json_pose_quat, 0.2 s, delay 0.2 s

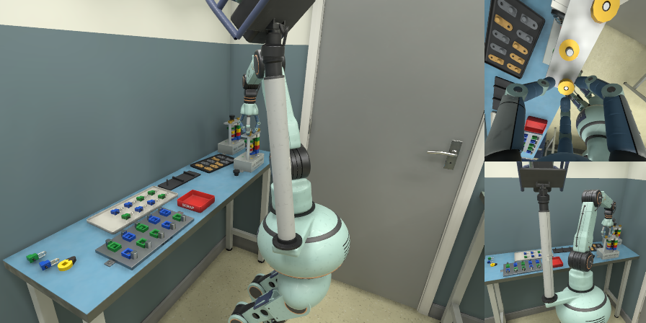R 310 -384 218, 1 -1 -100, -99 15 -1, 36, tips 0 -27 147, 24 13 147, -21 12 146. Base. Camera -291 897 597, 41 -84 -36, -89 -45 3
{"arm": {"position": [0.310, -0.384, 0.218], "rotation": [0.000, -0.652, 0.758, -0.005], "gripper": 0.036, "thumb": [0.000, -0.027, 0.147], "index": [0.024, 0.013, 0.147], "middle": [-0.021, 0.012, 0.146]}, "base": [0.000, 0.000, 0.000]}

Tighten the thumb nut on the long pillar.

{"arm": {"position": [0.310, -0.384, 0.209], "rotation": [-0.003, -0.841, 0.542, -0.003], "gripper": 0.035, "thumb": [0.000, -0.025, 0.146], "index": [0.022, 0.012, 0.147], "middle": [-0.023, 0.013, 0.147]}}
